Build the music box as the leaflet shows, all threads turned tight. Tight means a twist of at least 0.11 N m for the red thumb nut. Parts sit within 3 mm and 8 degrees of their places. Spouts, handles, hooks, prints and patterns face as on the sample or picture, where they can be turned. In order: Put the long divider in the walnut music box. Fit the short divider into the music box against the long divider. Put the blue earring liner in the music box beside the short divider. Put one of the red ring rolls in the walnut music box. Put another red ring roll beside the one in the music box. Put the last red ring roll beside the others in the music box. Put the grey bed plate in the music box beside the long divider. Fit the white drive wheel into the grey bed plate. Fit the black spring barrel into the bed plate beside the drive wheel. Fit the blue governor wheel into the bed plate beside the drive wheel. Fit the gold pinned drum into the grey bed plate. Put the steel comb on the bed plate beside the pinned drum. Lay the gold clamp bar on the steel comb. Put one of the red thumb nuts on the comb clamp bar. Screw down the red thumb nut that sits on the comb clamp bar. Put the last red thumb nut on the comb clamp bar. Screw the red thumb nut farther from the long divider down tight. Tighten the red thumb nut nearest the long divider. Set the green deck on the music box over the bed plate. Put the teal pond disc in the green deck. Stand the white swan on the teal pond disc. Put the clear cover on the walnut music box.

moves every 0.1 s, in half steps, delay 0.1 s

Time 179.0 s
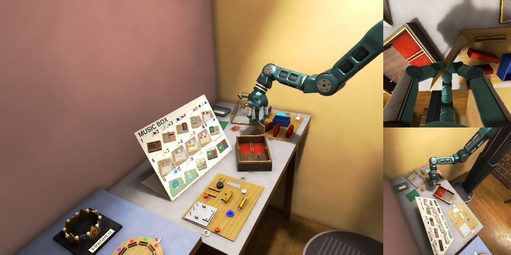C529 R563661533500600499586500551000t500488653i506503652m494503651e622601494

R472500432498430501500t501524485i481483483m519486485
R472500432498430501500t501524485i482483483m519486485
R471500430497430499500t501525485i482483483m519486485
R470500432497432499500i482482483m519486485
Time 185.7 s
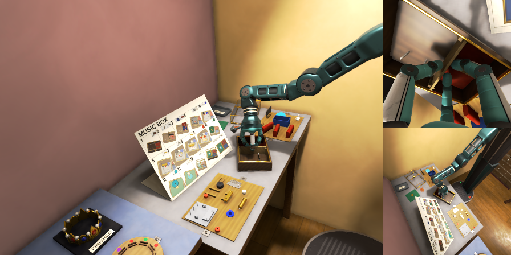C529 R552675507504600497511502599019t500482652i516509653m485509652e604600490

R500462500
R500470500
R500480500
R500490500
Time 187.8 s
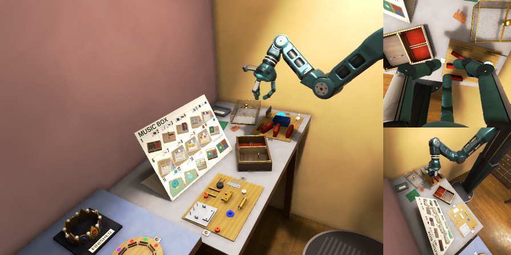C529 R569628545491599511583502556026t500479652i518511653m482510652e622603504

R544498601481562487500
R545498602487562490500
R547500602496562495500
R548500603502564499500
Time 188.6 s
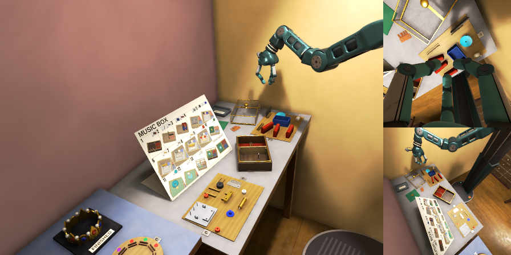C529 R589628588501600499595499469026t500479652i519511653m482510652e629585524

R528500564504538500500
R519500542504526500500
R509500520
R501500506502504499500
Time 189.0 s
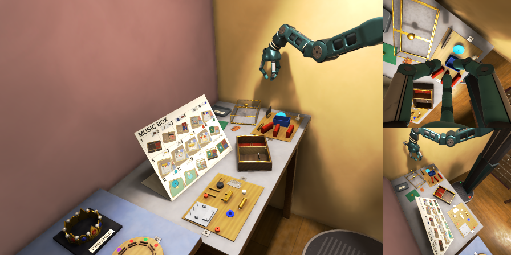C529 R595628600500600500584500446026t500479652i519511653m482510652e631579528

hold
hold
hold
R499506498e500506500
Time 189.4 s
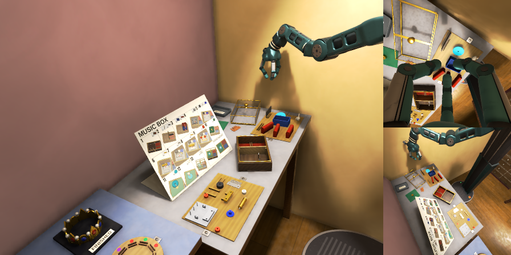C529 R595628600500600500584500446026t500479652i519511653m482510652e631579528

R499516498e500516500
R500530500e500528500
R500542500e501538502
R500548500e500542500
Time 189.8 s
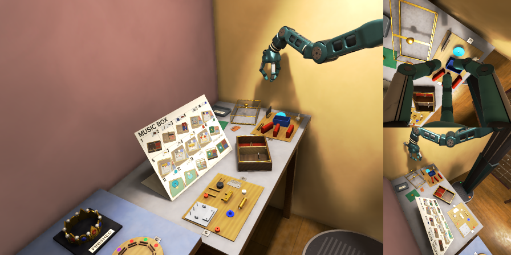C529 R595633600500600500584500446026t500479652i519511653m482510652e631584528

R500546500e500540500
R500542500e500538500
R500536500e501536502
R500534500e501538502
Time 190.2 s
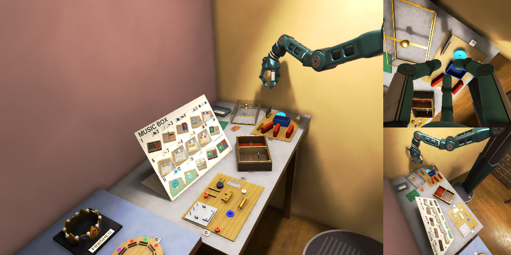C529 R595642600501600500584500446026t500479652i519511653m482510652e631592528

R500538500e501540502
R500538500e500540500
R500540500e500538500
R500536500e500536500
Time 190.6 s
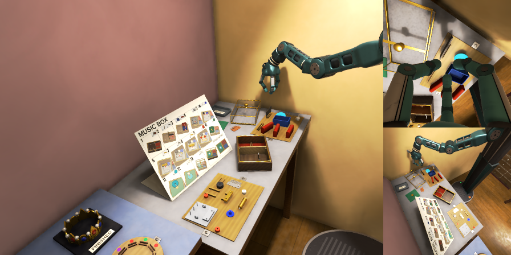C529 R595650600500600500584500446026t500479652i519511653m482510652e631601528

R500536500e501536502
R500536500e501538502
R500538500e500540500
R500538500e500540500
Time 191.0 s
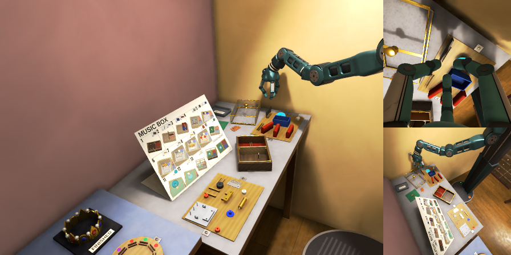C529 R595658600500600500584500446026t500479652i519511653m482510652e631609528

R500538500e500540500
R499536498e500540500
R499528498e499536503
R500516500e499526503
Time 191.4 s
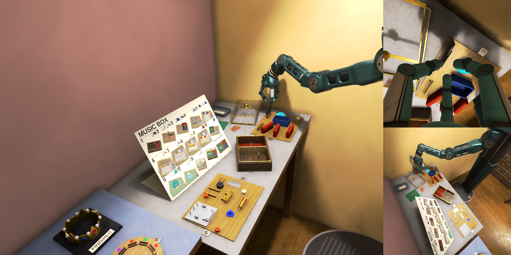C529 R595666600500600500584500446026t500479652i519511653m482510652e631617528

hold
R500500500
hold
hold
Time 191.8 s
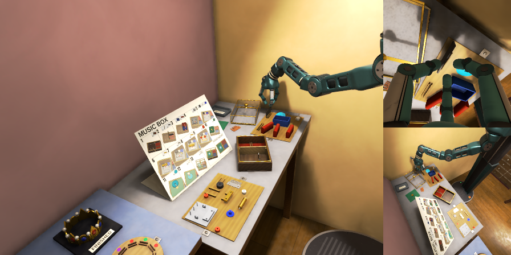C529 R595667600500600501584500446026t500479652i519511653m482510652e630618528

hold
R499512498
R500526496498500501500
R499540494
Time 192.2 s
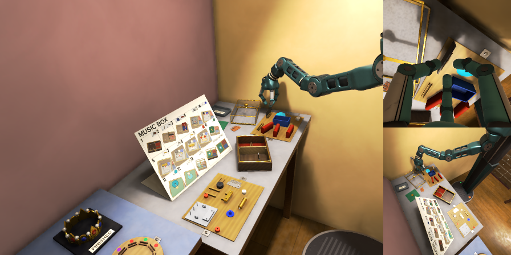C529 R595669600500600500584500446026t500479652i519511653m482510652e631619528

R500546496
R500540496
R499526498
R500512500
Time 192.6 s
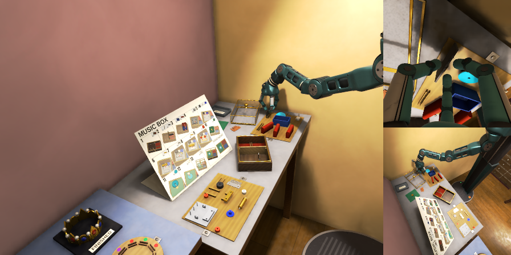C529 R595677599500600500584500446026t500479652i519511653m482510652e631621527

R500504500
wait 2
Rt500505500i495497500m503498500
hold
Rt500505500i495497500m503498500
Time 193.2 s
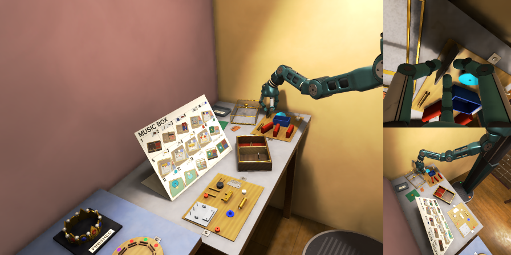C529 R595678599500600500584500446022t500481652i517510653m483510652e631621527

Rt500505500i495497499m504498500
Rt500505500i495497499
Rt500505500i495497500m504498500
Rt500505500i496498500m504498500
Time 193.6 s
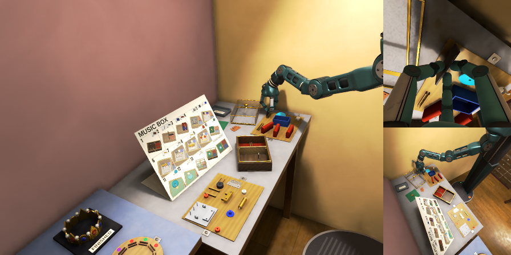C529 R595678599500600500584500446011t500487653i511506652m487508652e631621527

Rt500499500i501500500m504498500
Rt500499499m504498500
Rm505497499
Rm505497500
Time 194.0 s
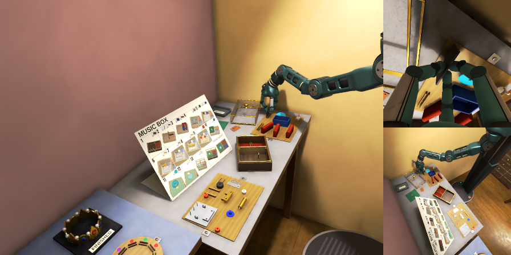C529 R595678599500600500584500446008t500487653i511506653m490506653e631621527

Ri499499500m501499500
Rt500509496i489494494m509495494
Rt500517491i480488487m518489486
Rt500522488i476486482m523486481
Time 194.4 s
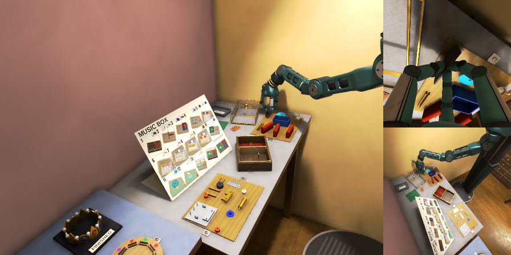C529 R595678599500600500584500446003t500487652i508504651m494504652e631621527

Ri480488484
R500498500t500521488i481488486
R500494500m522487483
R500482500m521486483
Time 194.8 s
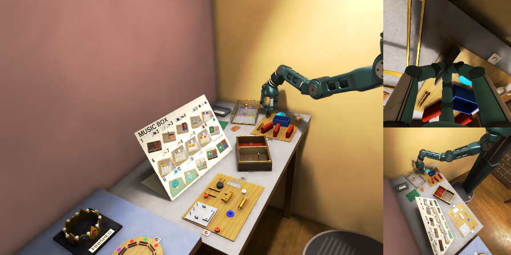C529 R595678599500600500584500446000t500489652i506504650m494503651e631621527

R500470500
R500462500i481488486m521486483
R500458500i481488486m521486483
R500460500i481488486m521486483
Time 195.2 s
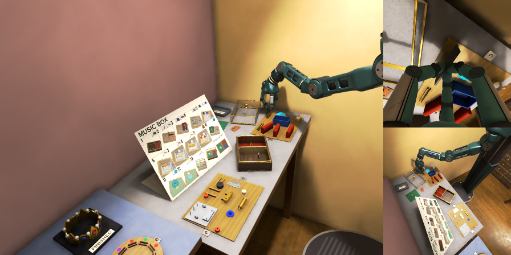C529 R595671599500600500584500446000t500489652i506504650m494503651e631620528

R500470500i481488486m521486483
R502482499i482488486m521485483
Ri482488486m521485483
Rt500521487i482488486m520485483
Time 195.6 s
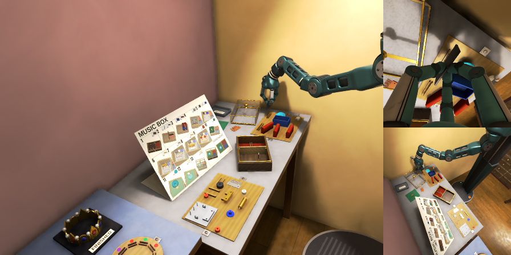C529 R595666599500600500584500446000t500489652i506504650m495503651e631619528

Ri482488486m520485483
Ri482487486m520485483
R497496499i482487486m520485483
R497488499i482487486m520484483e500488500
R500474500i482487486m520484483e500472500
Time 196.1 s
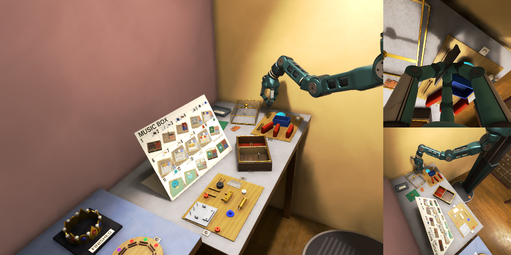C529 R595665599500600500584500446000t500489652i506504650m495503651e630618528

R500460500i482487486m520484483e502460499
R502450499i483487486m520484483e501456502
R500446500i483487486m519484483e501456502
R500456500i483487486m519484483e501458502
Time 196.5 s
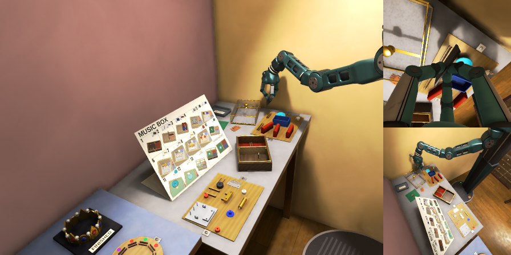C529 R595656599500600500584500446000t500489652i506504650m495503651e630609528

R500458500i483487486m519483483e500458500
R500458500i483487486m519483483e500458500
R500460500i483487487m519483483e500460500
R500462500i483487487m519483483e500462500
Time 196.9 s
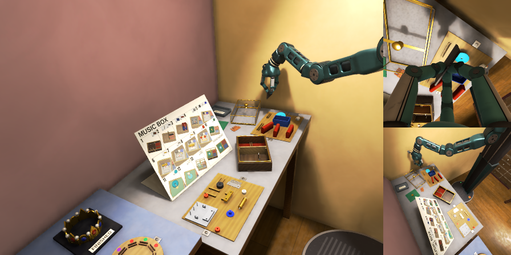C529 R595647599500600500584500446000t500489652i506504650m495503651e630601528

R500464500i483487487m519483483e500462500
R500462500i484487487m519483483e502462499
R499462498i484487487m519483483e502462499
R500460500i484487487m519483483e500460500
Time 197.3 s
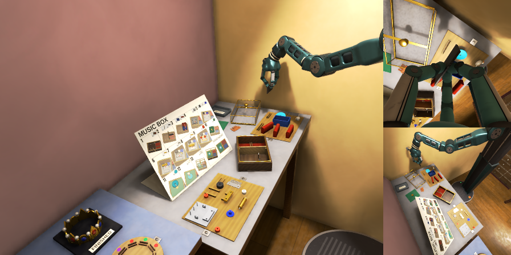C529 R595639599500600500584500446000t500489652i506504650m495503651e630593528

R500462500i484487487m519483483e500460500
R500464500i484487488m518483483e502462499
R500476500i484487488m518482483e501466497
R500490500i485487488m518482483
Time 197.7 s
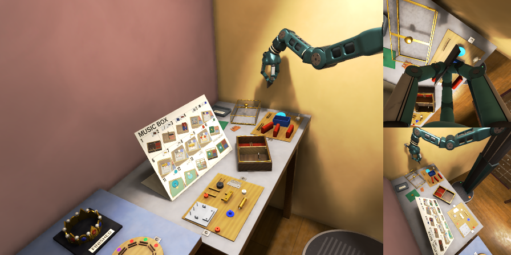C529 R595631599500600500584500446000t500489652i506504650m494503651e631585528

Ri485487488m518482483
Ri485487488m518482483
Ri485487488m518482483
Ri485487488m518482483
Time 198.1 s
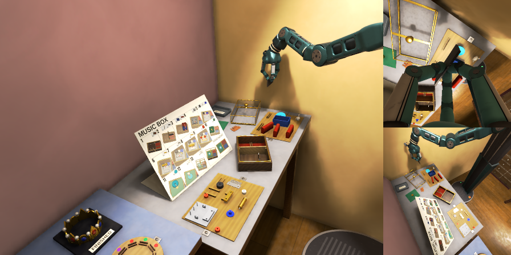C529 R595631599500600500584500446000t500489652i506504650m495503651e631584528

R498498496t499522486i485487488m518482483
R494498485500498500500t499522486i485487488m518482483
R487500471500494500500t499522486i485487488m518482483
R475500448500490500500t499522486i486487488m518482483
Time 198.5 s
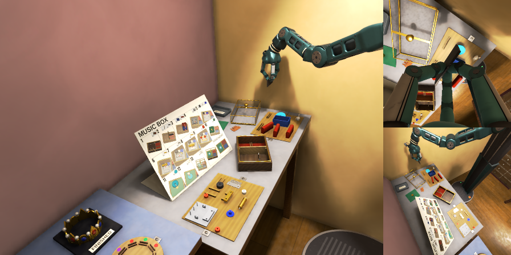C529 R593631596500600500585500447000t500489651i506504650m495503651e630587526

R463498427500488500500t499522486i486487488m518482483
R453500409499486498500t499522486i486487488m518482483
R452500401499484498500t499522486i486487489m518482483
R451500399499484498500t499522486i486487489m517481483
